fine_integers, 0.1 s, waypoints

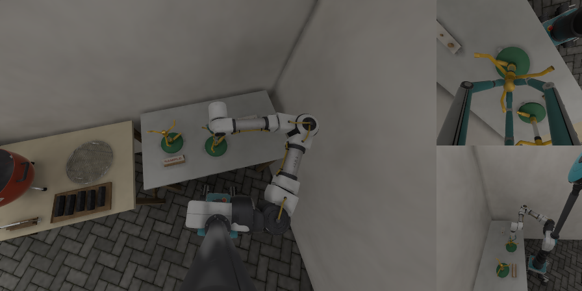R 468 43 207, 11 7 -99, -60 80 -2, 23, tips 0 -17 199, 15 9 199, -16 9 199. Base. Camera 78 -2 1030, 36 2 -93, 6 -100 0
46755,4259,20737,-9616,28552,407,2289,0,-1747,19878,1496,917,19876,-1594,941,19905,0,0,0

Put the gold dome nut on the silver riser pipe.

46779,4199,19818,-9610,28545,493,854,0,-963,19669,320,374,19477,-294,341,19505,1,-78,-1
